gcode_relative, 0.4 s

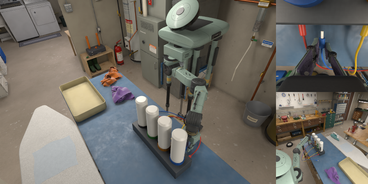R 636 530 40, 0 -1 -100, -5 -100 1, 13. Base. Camera 1132 824 922, -42 -65 -64, -79 61 -9

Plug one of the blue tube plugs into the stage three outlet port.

G91 G1 X16.5 Y0.1 Z-0.4 A0.7 B2.2 C0.1 S0.0
